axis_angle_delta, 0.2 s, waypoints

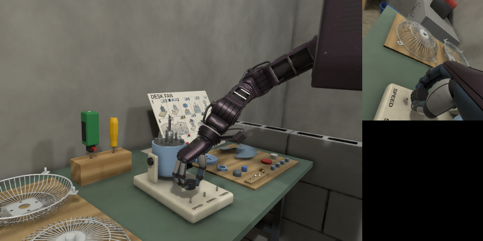R 333 176 87, -1 0 -100, 44 90 -1, 20, tips 12 23 104, 20 54 105, 5 57 105, -9 36 47, -18 35 43. Base. Camera -21 635 363, 64 -74 -20, -75 -66 4

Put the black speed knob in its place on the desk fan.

position: -0.2 0.3 -1.3; rotation: 0.26 -0.80 0.54 0.6; gripper: 0.5; thumb: 0.1 1.6 -0.5; index: -0.1 -0.5 -0.2; middle: 0.0 -1.1 -0.4; ring: 0.0 0.0 0.0; little: 0.1 -0.1 0.1
base: 0.0 0.0 0.0
